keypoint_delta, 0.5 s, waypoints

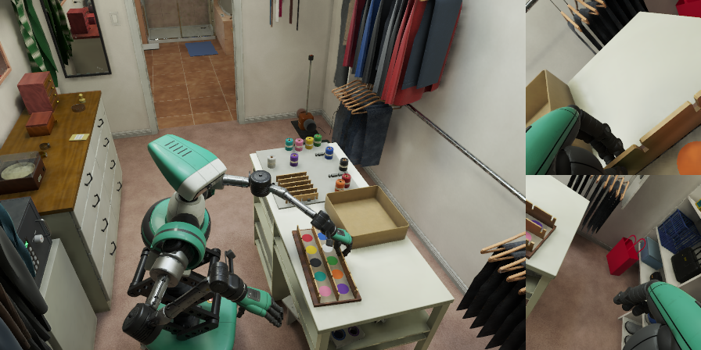R -10 1009 644, 0 100 0, 100 0 -2, 96, tips 15 -12 123, 21 106 124, 4 106 125, -13 107 122, -28 104 102. L 341 1239 1087, 2 100 1, -100 2 -8, 0, tips 15 -38 125, 24 -54 125, 8 -53 125, -11 -43 56, -22 -42 51. Base. Camera 1293, 0 60 80, 100 0 0

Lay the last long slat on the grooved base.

R500500500 L500506500504500501495500500t500484495i499505498m498510494r500500500l501501500 B500500500
